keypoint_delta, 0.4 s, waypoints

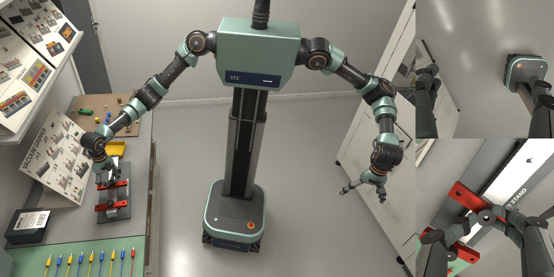R -420 947 777, 5 100 1, 58 -3 81, 19, tips 0 -18 145, 12 18 146, -12 18 146. L 637 908 682, 0 100 0, -98 0 19, 126, tips 0 75 145, 12 -74 147, -12 -74 147. Base. Camera 1046, 1 66 75, 100 -1 0

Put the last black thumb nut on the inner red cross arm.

R500502507495499521497500460t500510496i500492498m500491497 L499500500501500500501499500 B500500500
